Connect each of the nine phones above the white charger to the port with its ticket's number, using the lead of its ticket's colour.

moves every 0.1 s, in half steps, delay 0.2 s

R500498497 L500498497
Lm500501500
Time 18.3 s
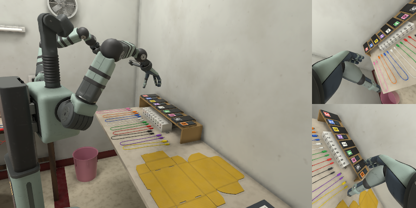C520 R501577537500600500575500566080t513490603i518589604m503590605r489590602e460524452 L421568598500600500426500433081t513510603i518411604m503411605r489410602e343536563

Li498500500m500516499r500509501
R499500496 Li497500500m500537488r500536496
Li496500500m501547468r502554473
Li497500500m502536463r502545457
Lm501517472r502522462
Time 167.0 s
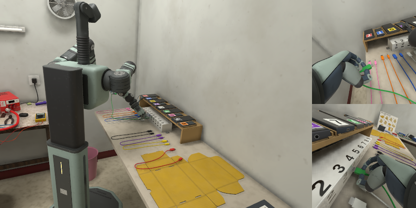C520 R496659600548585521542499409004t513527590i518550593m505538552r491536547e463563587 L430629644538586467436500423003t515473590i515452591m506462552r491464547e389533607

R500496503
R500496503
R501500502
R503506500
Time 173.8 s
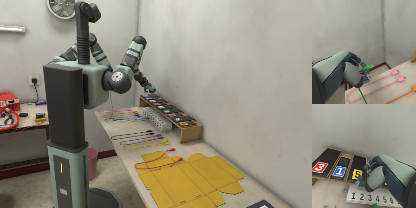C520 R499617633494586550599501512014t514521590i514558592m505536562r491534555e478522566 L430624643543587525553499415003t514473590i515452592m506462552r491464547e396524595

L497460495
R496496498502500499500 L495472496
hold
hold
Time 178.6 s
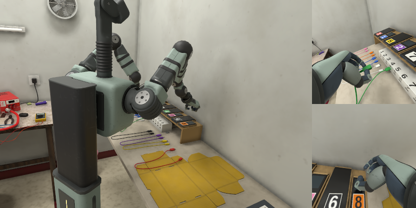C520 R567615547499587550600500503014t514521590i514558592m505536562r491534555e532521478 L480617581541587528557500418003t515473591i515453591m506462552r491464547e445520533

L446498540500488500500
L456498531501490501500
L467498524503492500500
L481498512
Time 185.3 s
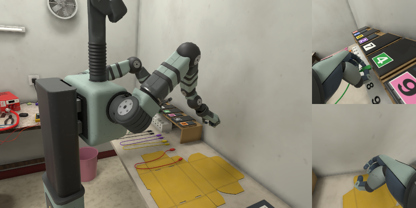C520 R583614495512587549597500476014t514521590i514558592m505536562r491534555e532521438 L521638581541587528548505412002t514472591i515452592m506462552r491464547e475548525

L508498497522480509500
L509500500525488499500
L506502505510504489500
L503502508493518483500
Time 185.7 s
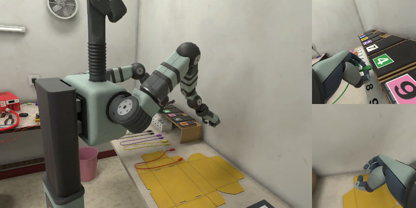C520 R583614495512586549597500476014t514521590i514558592m505536562r491534555e532521438 L521638581533586540556516419002t514472591i515452592m506462552r491464547e480555519

L500498509480522486500
L499496506473522491500
L503494504468516497500
L504494502466508501500
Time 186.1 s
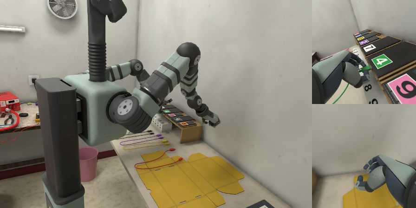C520 R583614495512586549597500476014t514521590i514558592m505536562r491534555e532521438 L522638582544584532549507413002t513472591i515452592m506462552r491464547e477551523

L504494497474496503500
L504494496485486504500
L505498494504484504500
L504498496523488503500t507474481
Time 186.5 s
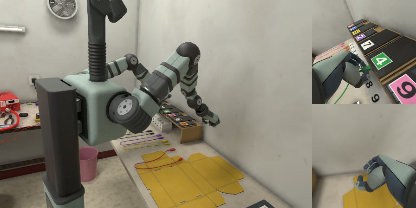C520 R583614496512587549597500476014t514521590i514558592m505536562r491534555e532521438 L522638581544589513547489412002t513472591i515452592m506462552r491464547e470545529

L504500496526498502500
L503500499519506503500
hold
L504498502504502500500
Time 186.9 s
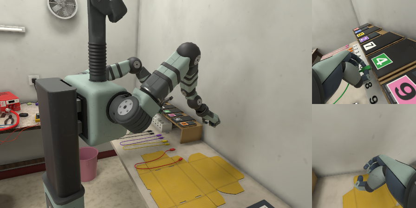C520 R583614495512586549597500476014t514521590i514558592m505536562r491534555e532521438 L522638581541588526553500415002t513472591i515452592m506462552r491464547e475549525

hold
L503498499501500498500
hold
hold
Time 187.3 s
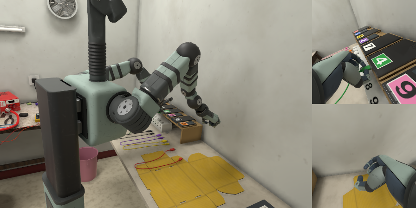C520 R583614495512586549597500476014t514521590i514558592m505536562r491534555e532521438 L522638581541587528550505414002t513472591i515452592m506462552r491464547e476549524

L504498502498502499500
hold
L504496500506492505500
L507496499513482513500
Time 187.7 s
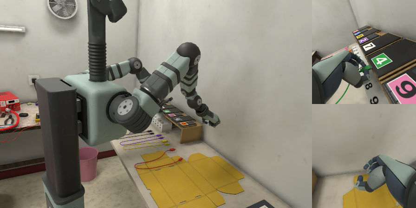C520 R583614495512587549597500476014t514521590i514558592m505536562r491534555e532521438 L522638581541587527550504413002t513472591i515452592m506462552r491464547e475549524

L508498497521482508500
L507500499525490499500
L504502504513506488500
L503500508495518484500
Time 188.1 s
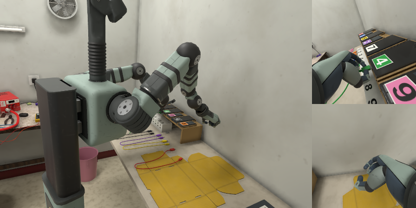C520 R583614495512586549597500476014t514521590i514558592m505536562r491534555e532521438 L522638581533585541558516420002t513472591i515452592m506462552r491464547e481555519

L503498508480522486500
L503496508473522491500t508474481
L504494506468518497500
L505494503466508501500
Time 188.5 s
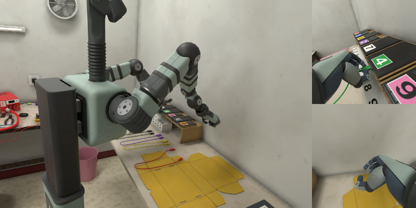C520 R583614495512586549597500476014t514521590i514558592m505536562r491534555e532521438 L522638582545584531549506413002t513472591i515452592m506462552r491464547e477551523

L507494499474494503500
L508494497485484504500
L507496495505484503500
L507498495523490503500
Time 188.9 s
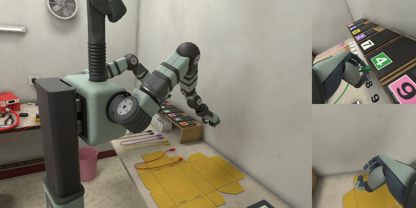C520 R583614495512587549597500476014t514521590i514558592m505536562r491534555e532521438 L522638582544589512548488413002t513472591i515452592m506462552r491464547e470545529

L505500498526498502500
L506498501518504500500
L506498501509504500500
hold
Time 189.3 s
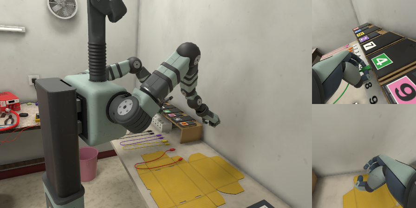C520 R583614495512586549597500476014t514521590i514558592m505536562r491534555e532521438 L522638581541587526552501415002t513472591i515452592m506462552r491464547e475549525

hold
hold
L505498503506502501500
L507498504508502502500
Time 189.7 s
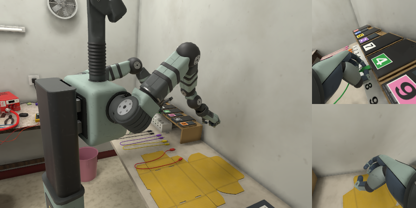C520 R583614495512586549597500476014t514521590i514558592m505536562r491534555e532521438 L522638581541587528551503414002t513472591i515452592m506462552r491464547e476549524

L508496502500500500500
L508494502493498496500
L511496501490498493500
L511498501490498493500t509474481
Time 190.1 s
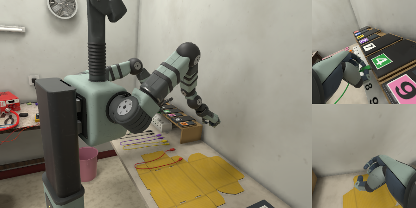C520 R583614495512586549597500476014t514521590i514558592m505536562r491534555e532521438 L522638581540587528551504414002t513472591i515452592m506462552r491464547e476550523

L509500500497498496500t505473480i507526478
L508500502506498501500
L510498503507498504500
hold
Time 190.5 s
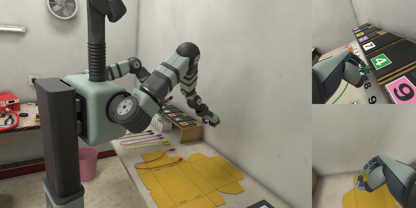C520 R583614495512586549597500476014t514521590i514558592m505536562r491534555e532521438 L522638581542587526553500415002t515472591i515452592m506462552r491464547e475549525

hold
hold
L505500503511496505500
L505498503520492510500
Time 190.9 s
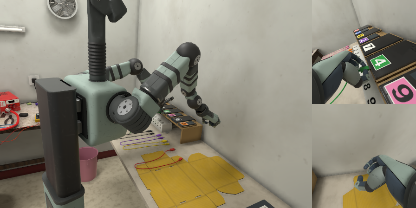C520 R583614495512587549597500476014t514521590i514558592m505536562r491534555e532521438 L523638582541587528553503415001t512471590i515451593m506462552r491464547e477550523

L506498501511494505500i507527476
L508496502497496496500
L509498500490498493500
L509498500490498493500
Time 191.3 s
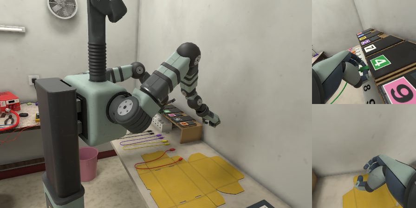C520 R584614495512586549597500476014t514521590i514558592m505536562r491534555e532521438 L523638582536586536556511418001t512470590i515451594m506462552r491464547e480554520

L508500502499498497500
L508500502507498504500
L508500502507498504500
L509498504
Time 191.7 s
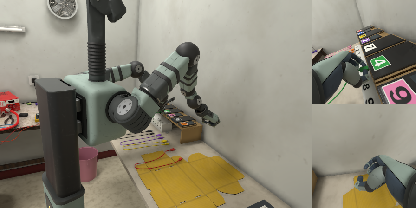C520 R583614495512586549597500476014t514521590i514558592m505536562r491534555e532521438 L523638582537586534558507419001t511470590i515451594m506462552r491464547e479553521

hold
hold
L504498502499504497500
L499500502499508497500
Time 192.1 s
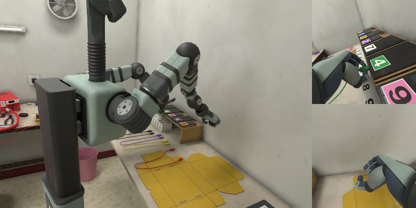C520 R583614495512586549597500476014t514521590i514558592m505536562r491534555e532521438 L523638582536586536559509420001t511470590i515451594m506462552r491464547e480555520

L496500500496510498500
L492500498496510498500
Lt507476483i506527477
Lt506479487i505524481m500500499r500499499
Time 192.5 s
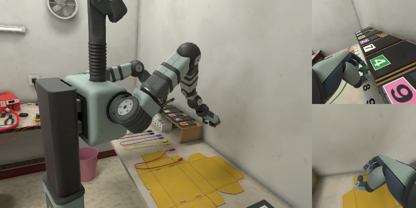C520 R584615495512587549597500476014t514521590i514558592m505536562r491534555e532521438 L523638582539586532554507416001t511470590i515451594m506462552r491464547e478552521

L496498498t504483491i504520486m500499499
Lt504486493i503517489
hold
L495498497m500501501
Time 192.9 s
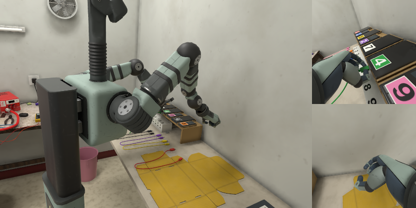C520 R584614495512587549597500476014t514521590i514558592m505536562r491534555e532521438 L523638582540586531553507415002t512471591i515452594m506462551r491463546e477551522

L493498496
L491498496
L491498496
Lt503483490i503517488r500501501
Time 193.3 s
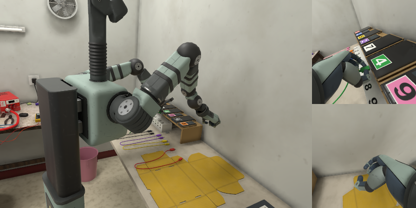C520 R584614495512587549597500476014t514521590i514558592m505536562r491534555e532521438 L522638581540586531553507415002t513472591i516452594m506462552r491463546e477550522

Lt503484491i503516489
hold
Lt503485492
hold
hold
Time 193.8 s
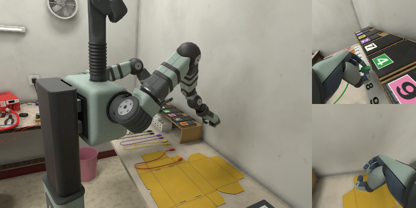C520 R583614495512587549597500476014t514521590i514558592m505536562r491534555e532521438 L521638581539586531553507415002t513472591i516452594m506462552r491464547e477550522

hold
L493498496t503486492i503515490
L489498495t502487494i502513492
L489498495t502489494i502512492
L489498495i502511493
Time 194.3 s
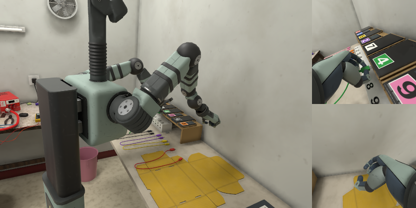C520 R583614495512587549597500476014t514521590i514558592m505536562r491534555e532521438 L521638581539586531553507415002t513472591i515452594m506462552r491464547e477549522

L493498496t502490495i501510494
hold
Lt502491496
Li499509495
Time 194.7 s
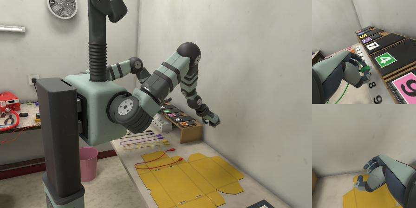C520 R583614495512587549597500476014t514521590i514558592m505536562r491534555e532521438 L519638580539586531553507415002t513472591i518452594m506462552r491464547e476548523

Li498509494
hold
hold
Lt502491496
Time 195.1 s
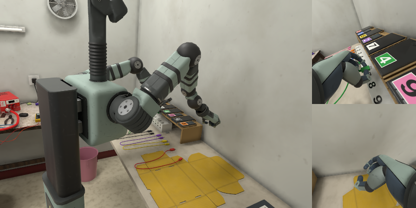C520 R583614495512587549597500476014t514521590i514558592m505536562r491534555e532521438 L519638580539586531553507415002t513472591i516452593m506462552r491464547e476548523

hold
hold
hold
R486496506499490493500i500499500 L498492486493510496500
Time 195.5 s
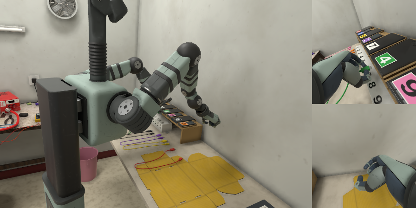C520 R583614495512587549597500476014t514521590i514558592m505536562r491534555e532521438 L519638580539586531553507415002t513472591i515452593m506462552r491464547e476548523

R470494514497480487500 L500484473483520494500
R461492520497474483500 L499478466478524491500
R459492524498472481500 L498478463477526493500i502509495
R459492524500470482500 L502478461476526495500
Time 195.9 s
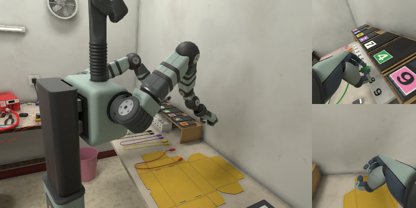C520 R580614497513586549599493486013t514521590i514558592m505536562r491534555e531520439 L520636576545587520545498410002t513472591i515452593m506462552r491464547e473543525

R461494523500470482500 L506478461476528495500
R461494523503470481500 L506478461474528494500
R460494522503470481500 L504478462473526495500
R460494522505470482500 L504478462474526498500
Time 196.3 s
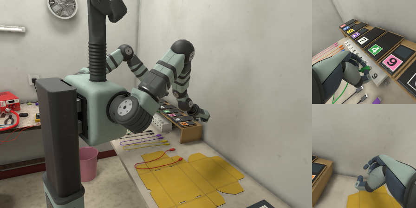C520 R571613503514585551597479509013t514521590i514558592m505536562r491534555e527519442 L521631567550586495525480405002t513472591i516452593m506462552r491464547e462533529

R460494522505470482500 L504478462475528501500
R461496520506470483500 L505478462475528501500
R462494521506470483500 L508478462475526501500
R462494521508470484500 L506480461476526504500
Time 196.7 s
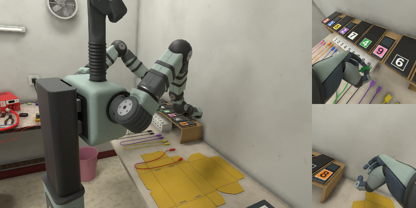C520 R563611508513582556590467527013t514521590i514558592m505536562r491534555e525520444 L522627559548583471508463407002t513472591i516452593m506462552r491464547e453529534

R460496522510470485500 L506478461475526505500
R462496521510470485500 L506478461477526506500
R462496521510470485500 L506480461479522505500
R463498524512470486500e490532542 L505482462487514503500
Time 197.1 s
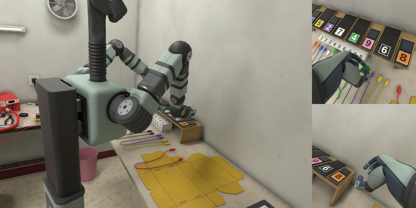C520 R554611514509576564575453546013t514521590i514558592m505536562r491534555e525521445 L524622549536575444489444418002t513472591i516452593m506462552r491464547e449528536

R462498526513470487500e500546545 L505484469
R464500527513470487500e512558542 L501490480
R464502527515468488500e525566535 L499496493
R465504529514468489500e537570521
